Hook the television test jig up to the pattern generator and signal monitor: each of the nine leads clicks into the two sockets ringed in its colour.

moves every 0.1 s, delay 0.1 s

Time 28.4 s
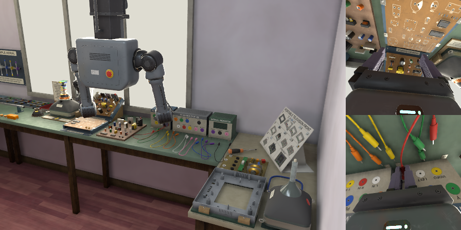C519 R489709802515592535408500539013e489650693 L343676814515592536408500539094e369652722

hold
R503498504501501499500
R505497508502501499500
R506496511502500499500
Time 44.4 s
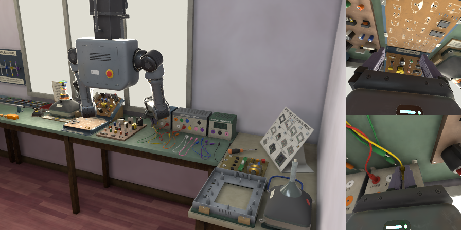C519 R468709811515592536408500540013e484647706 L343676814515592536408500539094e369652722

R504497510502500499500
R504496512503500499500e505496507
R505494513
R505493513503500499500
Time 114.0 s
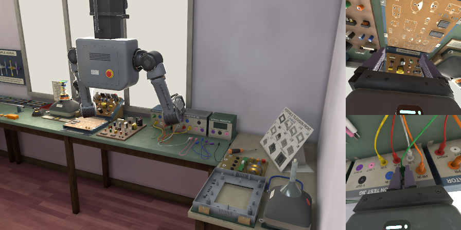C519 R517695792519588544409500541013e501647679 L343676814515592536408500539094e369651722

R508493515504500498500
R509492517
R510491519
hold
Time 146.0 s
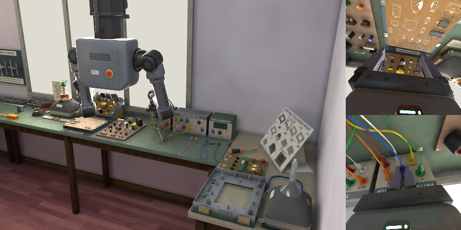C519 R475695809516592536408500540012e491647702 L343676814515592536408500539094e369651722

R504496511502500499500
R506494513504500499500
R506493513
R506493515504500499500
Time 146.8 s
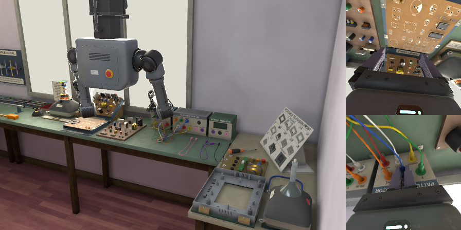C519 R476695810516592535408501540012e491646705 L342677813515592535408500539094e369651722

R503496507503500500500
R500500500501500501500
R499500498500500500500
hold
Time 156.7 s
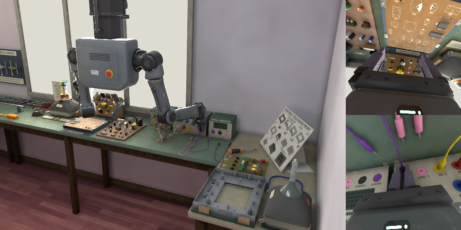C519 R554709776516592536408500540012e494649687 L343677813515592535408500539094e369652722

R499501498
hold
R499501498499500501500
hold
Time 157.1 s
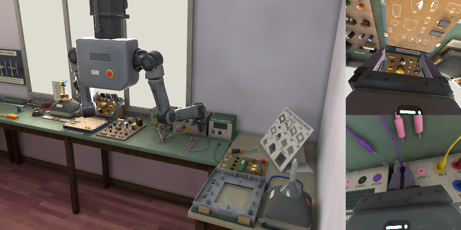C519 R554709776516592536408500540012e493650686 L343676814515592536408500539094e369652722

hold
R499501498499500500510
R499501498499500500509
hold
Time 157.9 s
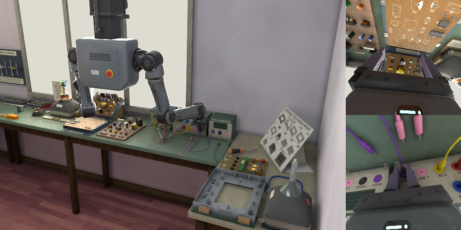C519 R554709776516592535408500540021e493650686 L343676814515592536408500539094e369652722

R498492496
R498486493
R501485486500498500500
R505487478500497500500
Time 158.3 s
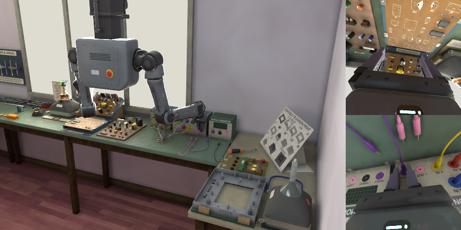C519 R553704774516592535408500540021e491650686 L343676814515592536408500539094e369652722

R511494469500495500500
R515500463500493500500
R515503465500493500500
R513503470500494500500
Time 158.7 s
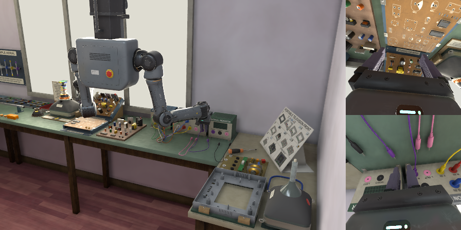C519 R559702759513592537405501532021e488651684 L343676814515592536408500539094e369652722

R509502478500496501500
R506501486500497501500
R503501493
R501500498
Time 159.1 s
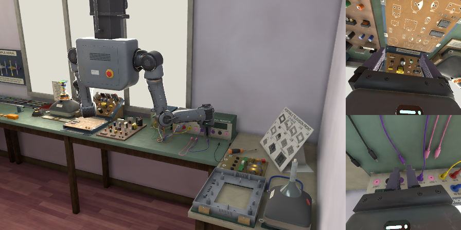C519 R563703751510592538403500526021e490650684 L343676814515592536408500539094e369652722

hold
hold
R502503503500496500500
R503506506500492500500
R504509508500489500500
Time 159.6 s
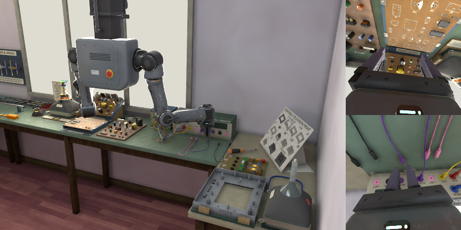C519 R563704751509592538403500524021e491650684 L343676814515592536408500539094e369652722

R503513508500488500500
R502521505500492500500
R501527503
R500525501
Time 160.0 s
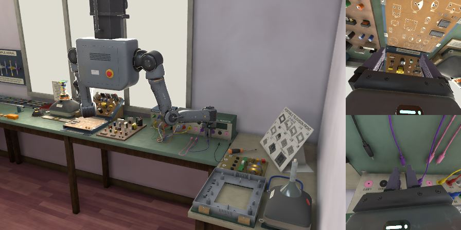C519 R564710754503592539400500509021e498648684 L343676814515592536408500539094e369652722

R500517500
R500508499500500499500
hold
R500500500
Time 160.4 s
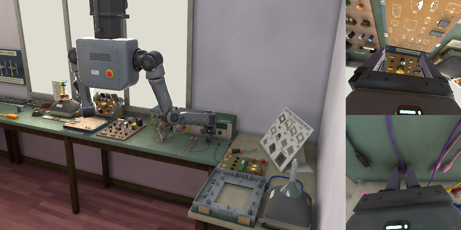C519 R564718755503592539400500508021e499648682 L343676814515592536408500539094e369652722

R500500501500500500479
hold
hold
hold
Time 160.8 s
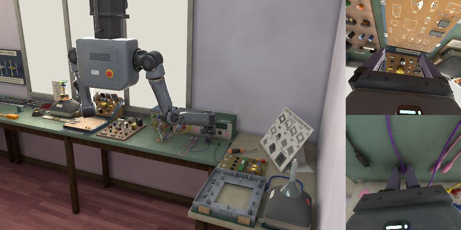C519 R564718755503592539400500508021e499648681 L343676814515592536408500539094e369652722

hold
hold
hold
hold
R499489498
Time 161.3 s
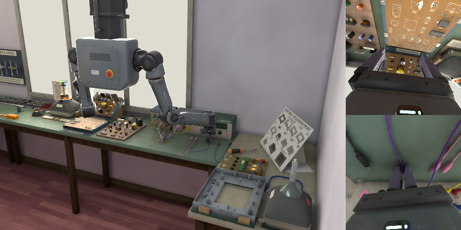C519 R564718755503592539400500508013e499648681 L343676814515592536408500539094e369652722

R498478496
R499473497
R502473500
R503482502500503500500
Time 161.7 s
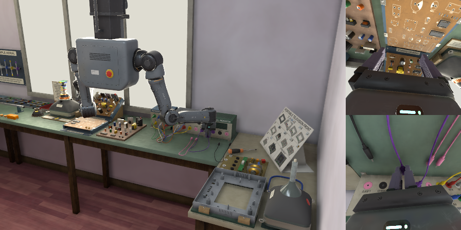C519 R564709753504592539400501508013e498649682 L343676814515592536408500539094e369652722

R502493503500505501500
R501500502500505501500
R502500502500506500500
R503500502500507499500
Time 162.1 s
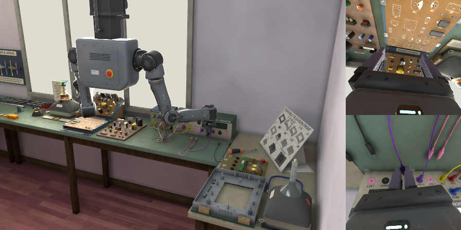C519 R565705754506592539401500515013e497649685 L343676814515592536408500539094e369652722

R504502503500508499500
R506504505500511500500
R507505507500514500500
R508506510500512500500
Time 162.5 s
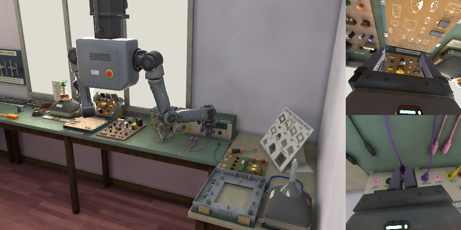C519 R567707756512592537405500530013e495649684 L343676814515592536408500539094e369652722

R509505513500508500500
R509503513
R507501513500501499500
R505500512
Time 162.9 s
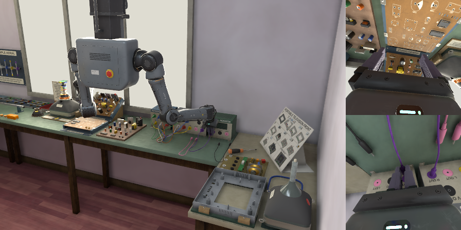C519 R571709762515592535408500540013e497649685 L343676814515592536408500539094e369652722

R504500510
R504499508501500500500
R503499506
R501499503
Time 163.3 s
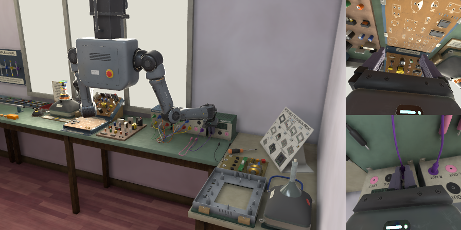C519 R572709766516592536408500540013e500647688 L343676814515592536408500539094e369652722

R501499502
hold
hold
R502498505501500499500
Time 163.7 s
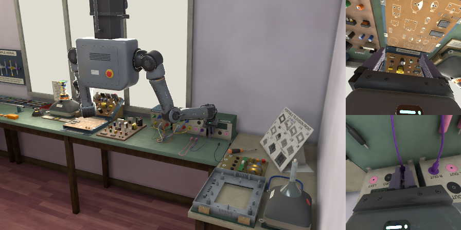C519 R572709766516592536408500540013e501647688 L343676814515592536408500539094e369652722

R504497508502500499500
R505496511
R506495513503500499500
R506494513
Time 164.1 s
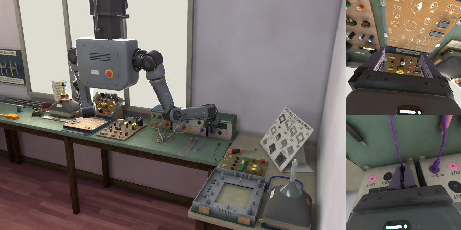C519 R573709768516592536408500540013e502647689 L343677814515592536408500539094e369652722

R507493514504500498500
R508493516
hold
hold
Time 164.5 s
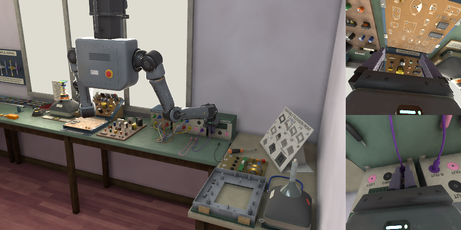C519 R573709768516592536408500540013e503646690 L342677813515592535408500539094e369652722

R507494514
R503497507502500499500
R500500500500500500500
R499501498
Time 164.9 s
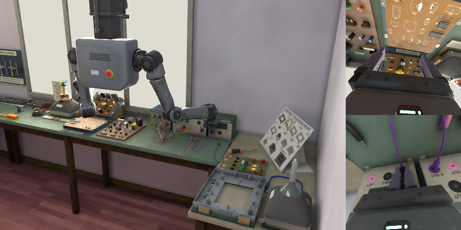C519 R573709768516592536408500540013e502646690 L343677814515592536408500539094e369652722

R499501499500500500500
hold
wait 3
R499501498499500500510
R499501498499500500508
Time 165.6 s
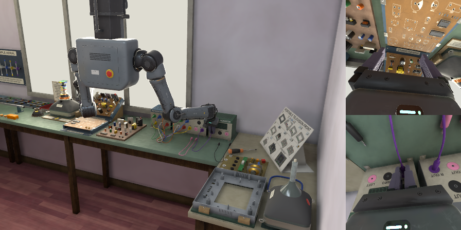C519 R573709768516592536408500540013e502647689 L343676814515592536408500539094e369652722

hold
hold
R500495499
R498486496
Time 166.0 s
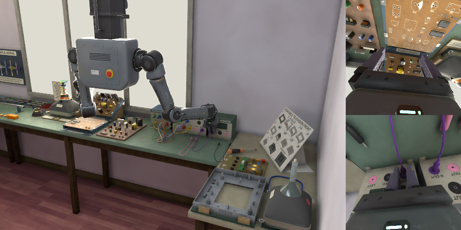C519 R573709767516592535408500540021e502647689 L343676814515592536408500539094e369652722

R499483486e488503502
R503486475500499500500e488504499
R507492465500498500500e494503495
R512498457500498500500
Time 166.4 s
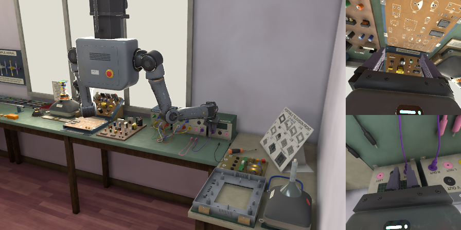C519 R574702760516592536408500539021e498648689 L343676814515592536408500539094e369651722

R513502456
R511503460500499500500
R509503467500498500500
R507502477
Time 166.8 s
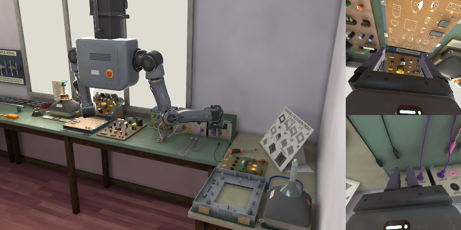C519 R579703741515592536407500537021e497649684 L343676814515592536408500539094e369652722

R504501487
hold
hold
hold
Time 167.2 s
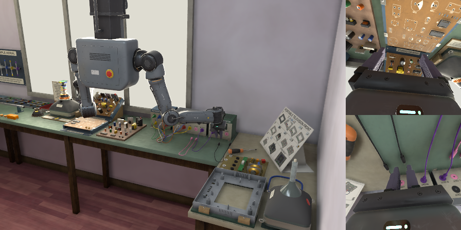C519 R580703736515592536407500536021e499648682 L343676814515592536408500539094e369652722

hold
R502504503500497500500
R503509506500495500500
R503517506500495500500
R502524506500496500500
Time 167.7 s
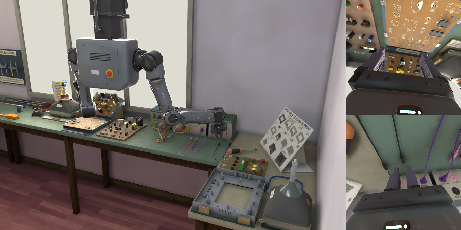C519 R581705738513592537405500533021e501648682 L343676814515592536408500539094e369652722

R500524503
R500519501
R500515500
R500511499
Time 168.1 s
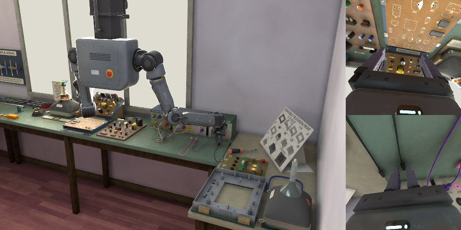C519 R582715739512592537404500529021e503647679 L343676814515592536408500539094e369652722

R500506499
hold
hold
R500500500500500500479
hold
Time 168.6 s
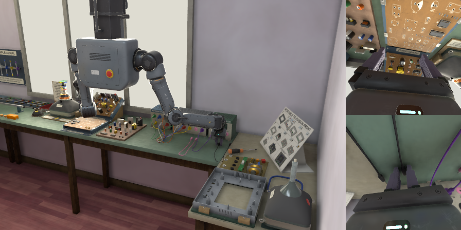C519 R582718739512592537404500529021e503647678 L343676814515592536408500539094e369652722

hold
hold
hold
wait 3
R500488501
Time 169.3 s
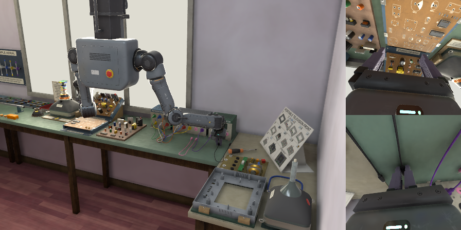C519 R582718739512592537404500529012e503647678 L343676814515592536408500539094e369652722

R500476501500501500500
R500472504500502500500
R499475509500503501500
R498487521500505501500
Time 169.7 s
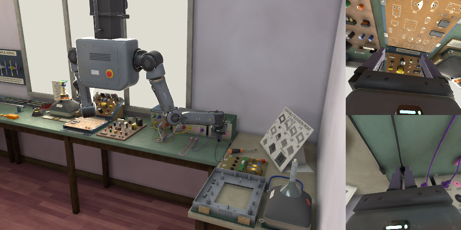C519 R582710740513592537405501531012e502647680 L343676814515592536408500539094e369652722

R498499531500507500500
R500506533500506500500
R503506529
R505503520500502499500
